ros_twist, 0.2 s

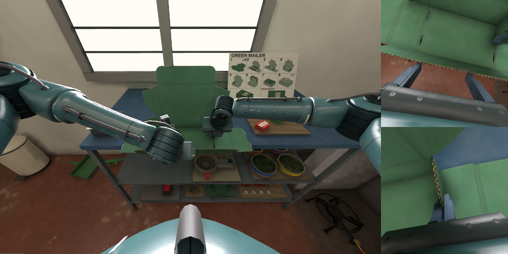R 544 -103 838, 39 1 -92, 3 -100 0, 3. L 404 51 873, 54 1 -84, 1 -100 0, 100. Base. Head 0 40. Camera 113 0 1246, 77 0 -64, 0 -100 0

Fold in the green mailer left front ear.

right_twist: {linear: {x: 0.000, y: 0.000, z: 0.000}, angular: {x: 0.00, y: 0.00, z: 0.00}}
right_gripper: {position: 0.000}
left_twist: {linear: {x: -0.050, y: 0.100, z: -0.013}, angular: {x: -0.47, y: 0.43, z: -0.25}}
left_gripper: {position: 0.100}
cmd_vel: {linear: {x: 0.000, y: 0.000}, angular: {z: 0.00}}
head: {pan: 0.00, tilt: 0.00}
